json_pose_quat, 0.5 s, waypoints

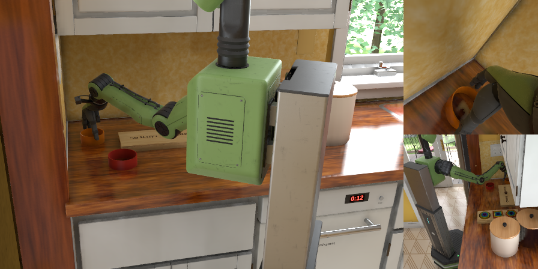R 665 -447 39, 0 0 -100, 73 -68 0, 96, tips 15 -9 124, 24 102 125, 6 103 125, -10 40 66. Base. Camera -185 937 710, 28 -88 -39, -95 -31 2
{"arm": {"position": [0.665, -0.447, 0.039], "rotation": [0.001, 0.916, 0.401, -0.002], "gripper": 0.096, "thumb": [0.015, -0.009, 0.124], "index": [0.024, 0.102, 0.125], "middle": [0.006, 0.103, 0.125], "ring": [-0.010, 0.040, 0.066]}, "base": [0.000, 0.000, 0.000]}

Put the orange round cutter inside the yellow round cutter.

{"arm": {"rotation": [0.000, 0.916, 0.401, -0.001], "gripper": 0.081, "thumb": [0.015, -0.005, 0.124], "index": [0.023, 0.090, 0.125], "middle": [0.006, 0.092, 0.125]}}
